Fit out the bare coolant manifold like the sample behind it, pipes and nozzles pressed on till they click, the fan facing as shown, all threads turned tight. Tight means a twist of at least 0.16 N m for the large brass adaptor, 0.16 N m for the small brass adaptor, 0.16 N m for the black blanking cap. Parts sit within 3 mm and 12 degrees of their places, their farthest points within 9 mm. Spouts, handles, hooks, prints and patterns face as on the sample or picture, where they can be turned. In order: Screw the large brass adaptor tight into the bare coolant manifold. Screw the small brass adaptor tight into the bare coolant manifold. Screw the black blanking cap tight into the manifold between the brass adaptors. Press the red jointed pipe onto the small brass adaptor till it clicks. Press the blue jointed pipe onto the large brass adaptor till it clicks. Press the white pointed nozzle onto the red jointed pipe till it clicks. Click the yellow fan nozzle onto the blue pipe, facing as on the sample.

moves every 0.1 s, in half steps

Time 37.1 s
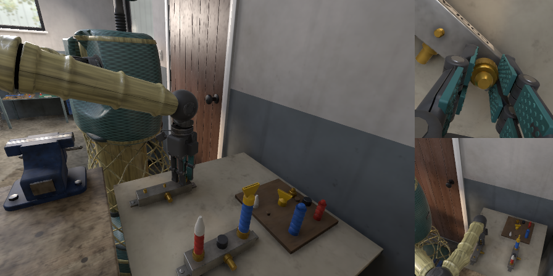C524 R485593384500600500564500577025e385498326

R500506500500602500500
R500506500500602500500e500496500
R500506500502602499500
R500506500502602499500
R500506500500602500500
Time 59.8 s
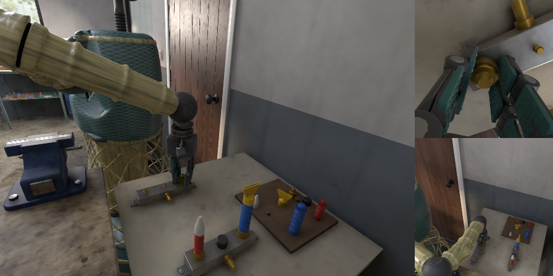C524 R485594384500600500404500528025e389486331

R498500501500520500500
hold
hold
R500500500500504500517
hold
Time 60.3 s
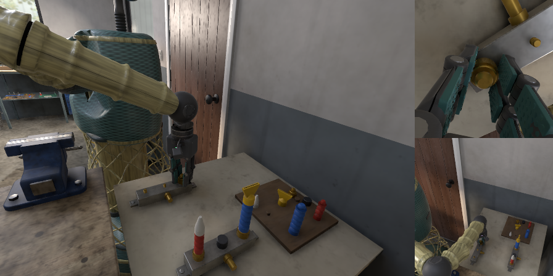C524 R485594384500600500406500535026e389485331

hold
hold
R500486503
R498464501e487488503
R510448500e492482506
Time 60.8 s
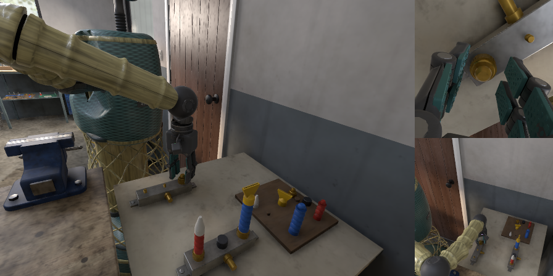C524 R484589383500600500407500537042e387484331

R528442500e509478511
R556454498498482501500
R581474495498448501500
R589490494500424500500
R581496495500412500500e562530503
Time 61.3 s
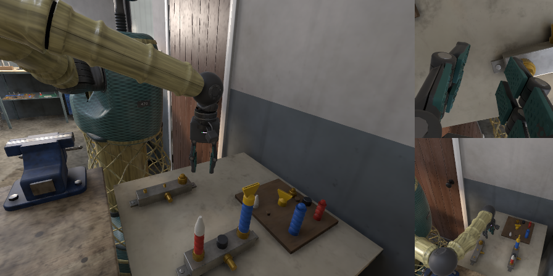C524 R503581382499600500400500495042e398482334

R571498496500408500500e552534501
R567498497500408500500e549532503
R564498496499408498500
R560498497499408498500
R556500498500408500500
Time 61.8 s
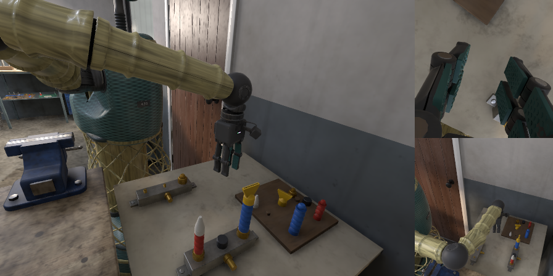C524 R520580381499600500440500420042e413490335

R554500497500408500500
R556500496499408498500e539532507
R554498497499410498500
R554500500500408500500
R554500497500408500500
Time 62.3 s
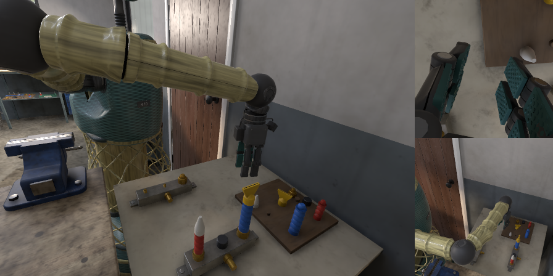C524 R536580380499600500523500403042e424497338

R556500498500408500500
R554500497500410500500
R557502497500408500500
R560502497499408498500e544530518
R563502498499408498500e546532522
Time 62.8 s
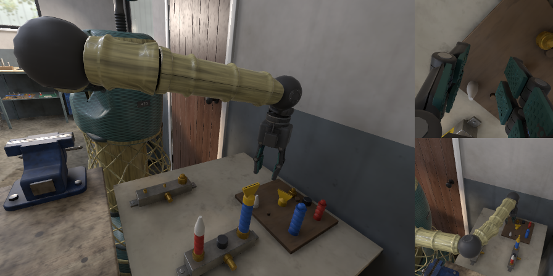C524 R552580379499600500590501456042e437505342

R567504497500408500500
R571506496500412500500
R576510497499418498500
R570514497499436498500
R556522498499462498500
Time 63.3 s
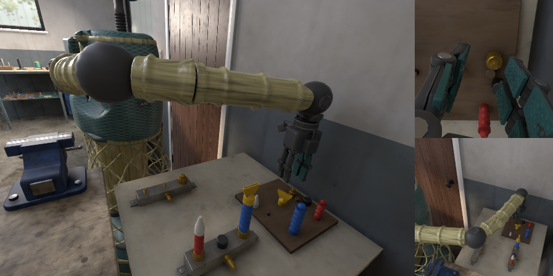C524 R571583377499600500597501525042e452513352

R537518498499482498500
R514510499
hold
hold
hold
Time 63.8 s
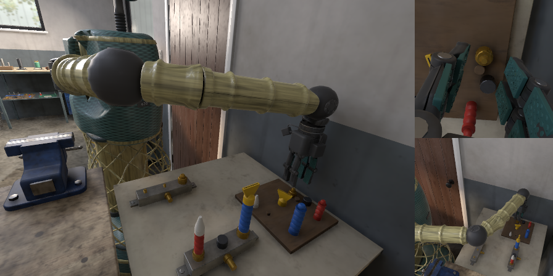C524 R574585377500600500595500530042e456515355

R500522500500500500497
R497542500
R497550500
R499544498
R498538501
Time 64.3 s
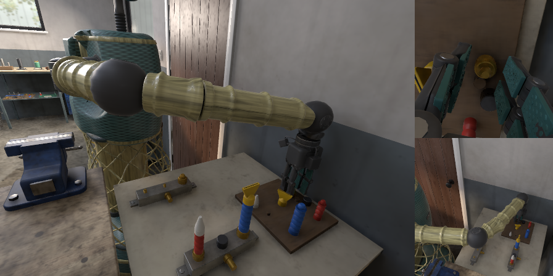C524 R574596377500600500595500530039e457520355

R500528503
R500514500
hold
hold
hold
R500500500500500500461
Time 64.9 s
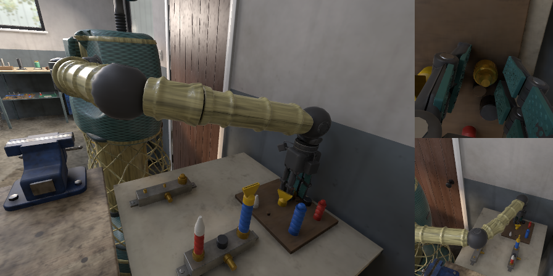C524 R574599377500600500595500530039e457522355

hold
hold
hold
hold
hold
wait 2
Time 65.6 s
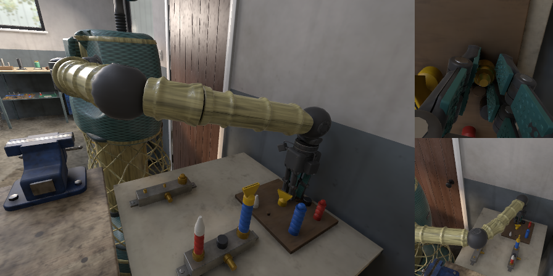C524 R574599377500600500595500530020e457522355

R501488502
R501468502
R498444501
R498424501
R479430499500498500500
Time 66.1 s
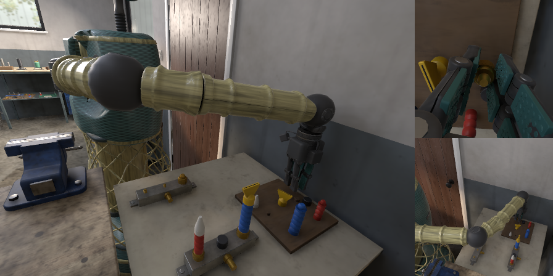C524 R574588377500600500595500530020e456516355

R442452496500494500500
R411478493500486500500
R399490490501476502500
R396500493501466502500
R396502493501460502500e412502446
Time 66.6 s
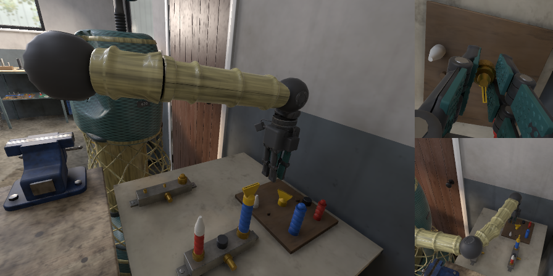C524 R551581376501600499589499546020e436509341

R393502492503456503500e410506450
R393502492503452503500e412504456
R394502494500448503500e410504460
R397502494500448503500
R397504494501446502500
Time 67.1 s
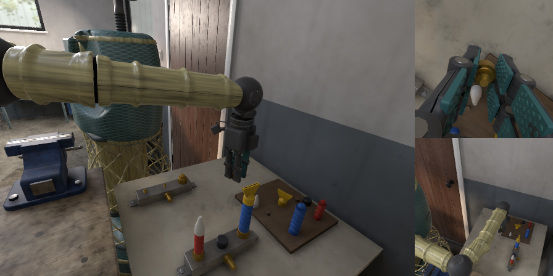C524 R522582374501600500559500581020e411510329

R396504493501446502500
R394504491500446503500
R396504493500448503500
R396506493501450502500e401512483
R394508494501452502500e398520486
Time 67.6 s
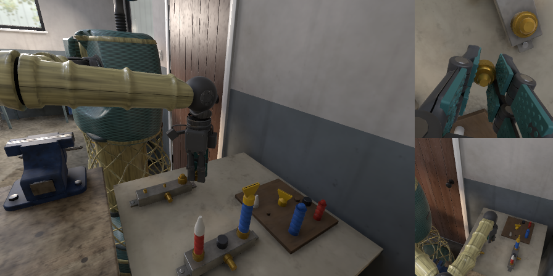C524 R494583372501600500514500599020e384512323

R397510494500456503500
R401512493500462503500
R412512494501470502500
R424514495501476502500
R439516495501484502500
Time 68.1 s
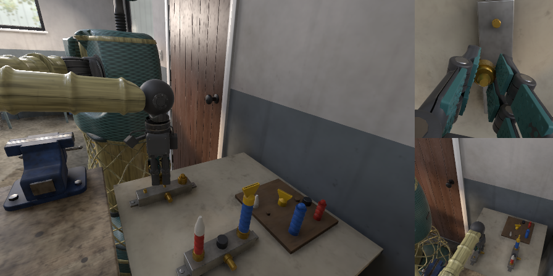C524 R468586371501600500481500598020e358515323

R456518497498492501500
R472516497
hold
hold
R501500502
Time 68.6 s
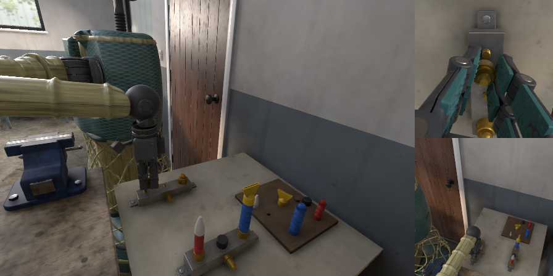C524 R462589370500600500478500597020e352516324

hold
hold
R489500496
R479502494
R481506495e476516502
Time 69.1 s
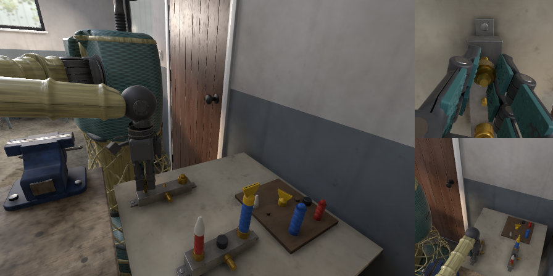C524 R459589369500600500478500597020e349517324

R490510498e487514500
R499512498
R503508500
R501506502
R498504501
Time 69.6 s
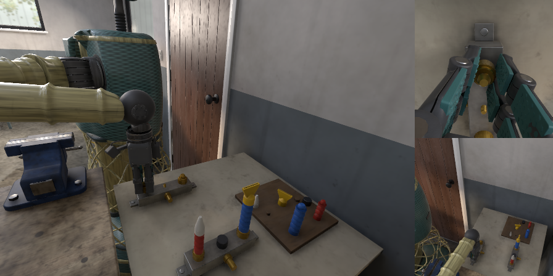C524 R458592369500600500478500597020e348519324

R500502500
hold
hold
hold
R498504501
R498510501500506500500
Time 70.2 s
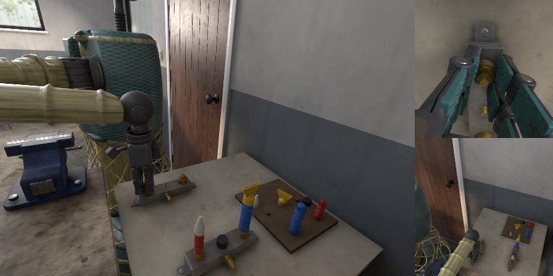C524 R458593369501600500478500598020e348519324

R500508500501542502500
R500506500500580500500
R500506500500598500500e503506500
R498506501500600500500
R498506501502602499500
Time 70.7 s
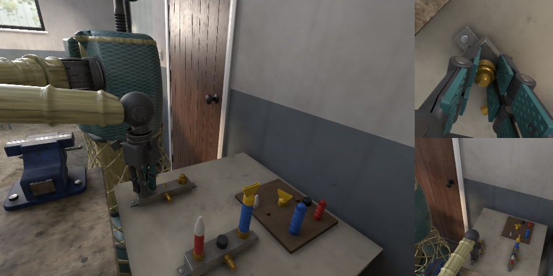C524 R458593369500600500552500585020e348519324

R498506501502602499500e494506499
R498506501500602500500
R500506500500600500500
R500506500502602499500e494506499
R500506500502602499500
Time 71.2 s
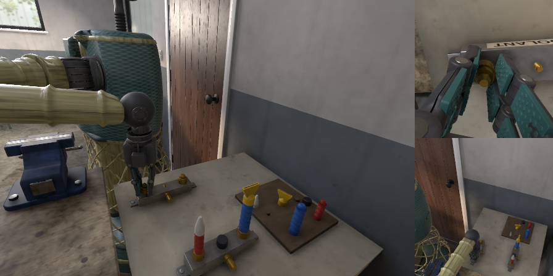C524 R458593369500600500600500506020e348519324

R498506501502602499500
R498506501500602500500e500506500
R498506501500602500500
R498506501502602499500
R498506501502600499500e494506499
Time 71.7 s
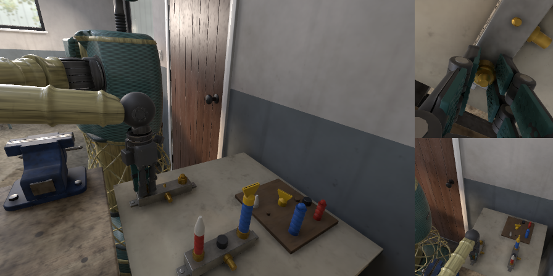C524 R458593369500600500563500422020e348519324

R498506501500600500500
R498506501500602500500
R498506501500602500500e497506500
R498506501500602500500
R498506501500602500500
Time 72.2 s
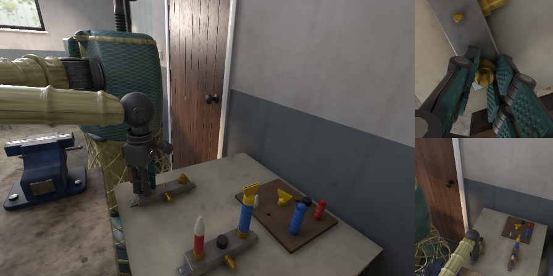C524 R458593369500600500482500402020e348520324

R498506501500600500500e500506500
R498506501500600500500
R498506501500602500500
R498506501500602500500e500504500
R498506501499602498500
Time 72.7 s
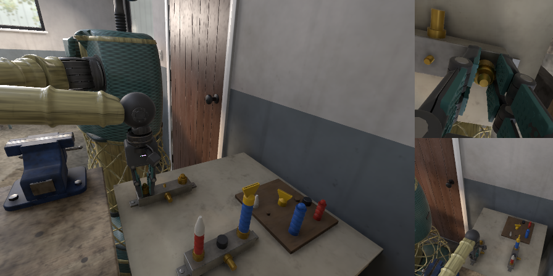C524 R458593369500600500409500458020e348520324

R498506501499600498500
R498506501500602500500e500506500
R498506501500602500500
R498506501502602499500
R498506501502600499500e494506499
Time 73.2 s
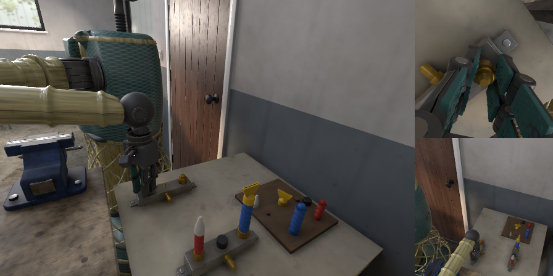C524 R458593369500600500418500557020e348520324

R498506501500588500500
R498506501500550500500
R500506500500516500500
hold
hold
R498504501500500500515
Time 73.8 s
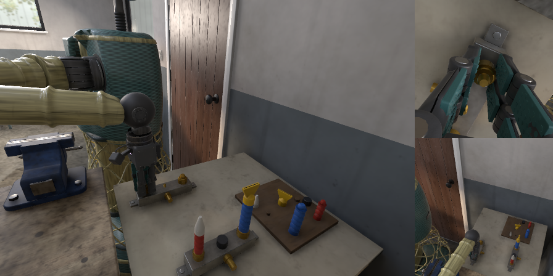C524 R458593369500600500440500580020e348520324

R498502501500494500500
R500500500500458500500
R500498500500418500500e501500502
R501498502500398500500
R500498500500396500500e497504500
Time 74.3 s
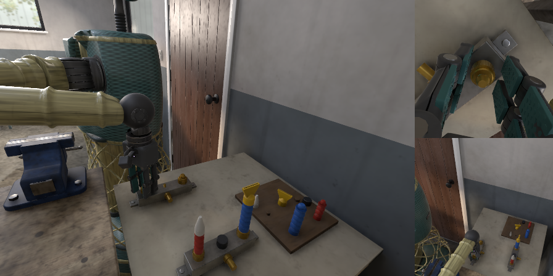C524 R458594369500600500408500540035e348520324

R500498500500396500500
R500500500498398501500
R501500502498396501500e502504499
R501500502500396500500
R500500500500396500500
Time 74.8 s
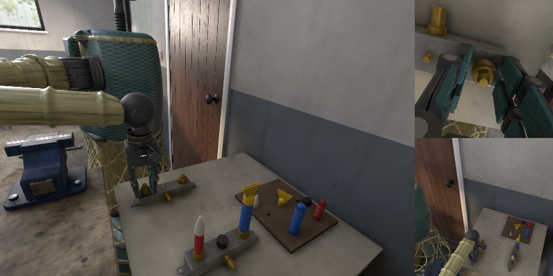C524 R458593369500600500416500445035e348520324

R500498500500398500500e497500500
R501500502500398500500
R501500502500396500500
R500500500500396500500e501498502
R500500500500396500500
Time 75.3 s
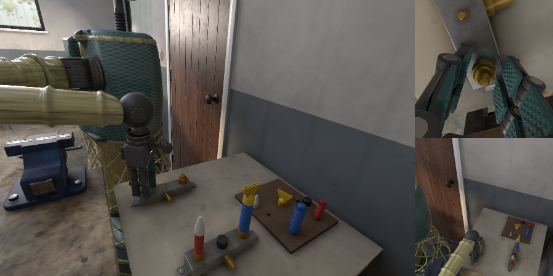C524 R458593369500600500499500400035e348520324

R500500500500398500500e497504500
R501498502498398501500
R501500502498396501500e502500499
R501500502500398500500
R498500501500398500500e501504502
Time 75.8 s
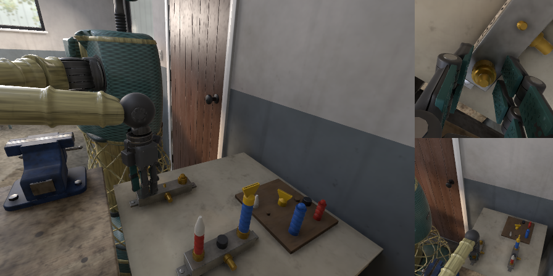C524 R458593369500600500582500443035e348520324

R500498500500398500500
R500500500500396500500
R501500502498396501500e499502498
R501500502498398501500
R500500500500404500500
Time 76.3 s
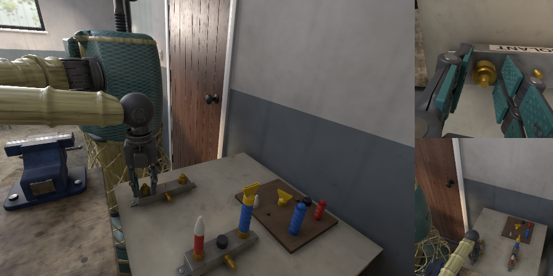C524 R458593369500600500593500537035e348520324

R500498500500440500500
hold
R501500502
R501500502500500500500
hold
R500500500500500500465
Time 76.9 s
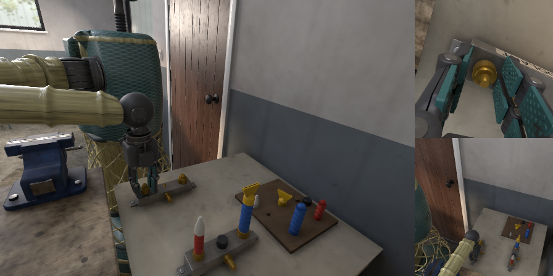C524 R458593369500600500580500560035e348519324

hold
hold
hold
R500500500500508500500
R500500500500542500500e503508500
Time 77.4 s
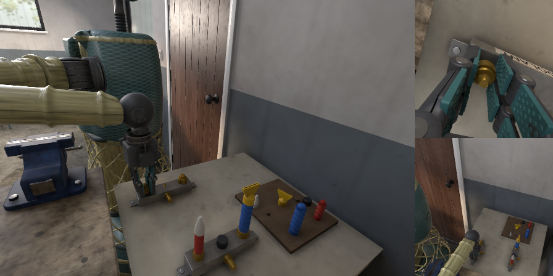C524 R458593369500600500581499558020e348519324

R500500500500578500500
R500500500500596500500
R500500500500600500500e500500500
R500500500500598500500
R500500500500598500500e503504500
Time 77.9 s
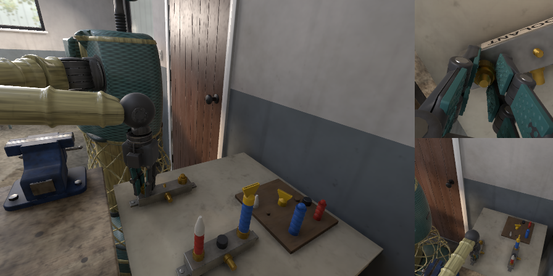C524 R458593369500600500597500478020e348520324

R500500500500598500500
R500500500500598500500
R498500501500600500500e497500500
R498500501500600500500
R498500501500598500500e500504500
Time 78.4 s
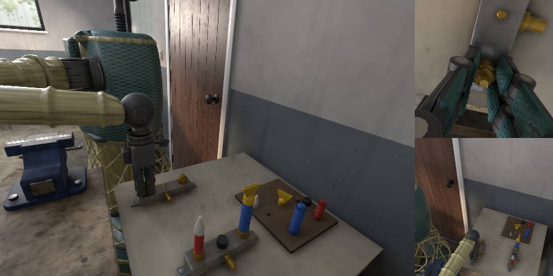C524 R458594369500600500540500408020e348520324

R500500500499598498500
R500500500499598498500
R498500501499600498500e494504499
R498500501499600498500
R498500501500598500500
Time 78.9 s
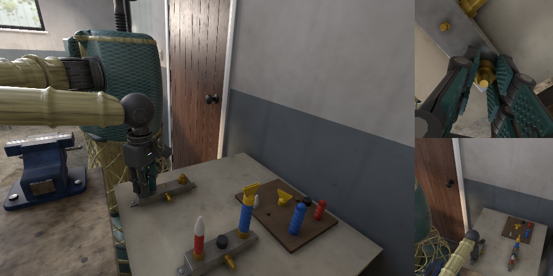C524 R458594369500600500449500414020e348520324

R500500500500598500500e500502500
R498500501500598500500
R498500501500598500500
R498500501500598500500e500502500
R498500501500598500500
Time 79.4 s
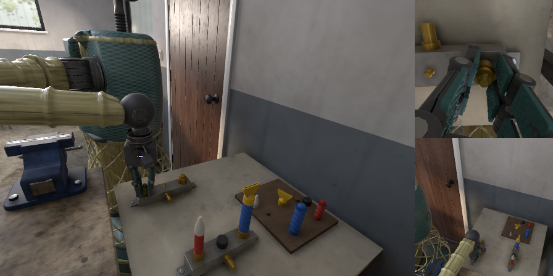C524 R458594369500600500401500490020e348520324

R498500501499600498500
R498500501499598498500e494504499
R500500500500598500500
R500500500500596500500
R500500500499564498500
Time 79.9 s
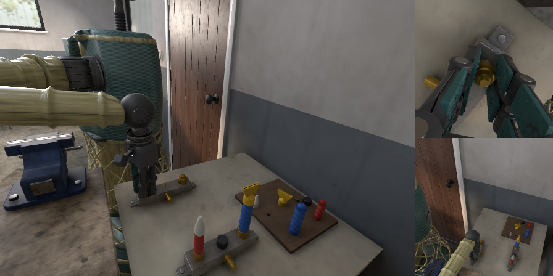C524 R458594369500600500433500574020e348520324

R498500501500524500500
hold
hold
R498500501500500500515
hold
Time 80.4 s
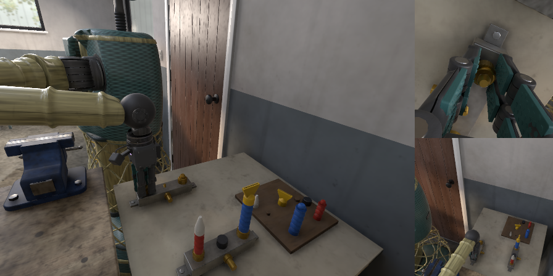C524 R458594369500600500441500581020e348520324

hold
hold
R502498499500484500500e497508500
R500498500500444500500
R501500502500410500500
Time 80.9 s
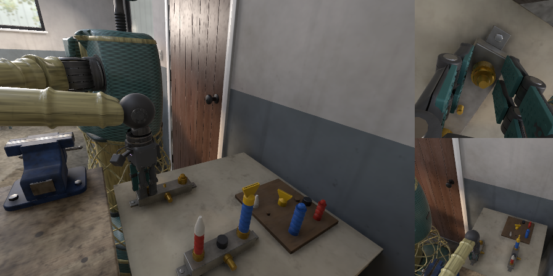C524 R458594369500600500433500574035e347521324

R501500502500398500500e500498500
R501500502500396500500
R500500500500396500500e497502500
R500498500500396500500
R500500500500396500500e497502500
